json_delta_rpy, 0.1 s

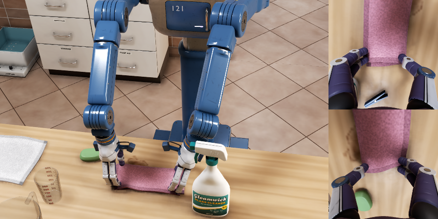R 677 -150 21, -1 13 -99, 100 1 -1, 66, tips 0 -43 145, 12 41 147, -12 41 146. L 675 37 23, 7 -34 -94, -100 -6 -6, 68, tips 0 43 145, 12 -42 147, -12 -42 146. Camera 1586 227 1113, -73 -17 -66, -19 98 -5

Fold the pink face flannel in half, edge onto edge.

{"right": {"grip": 0.54}, "left": {"position": {"x": -0.6, "y": -0.6, "z": 0.5}, "grip": 0.55}}
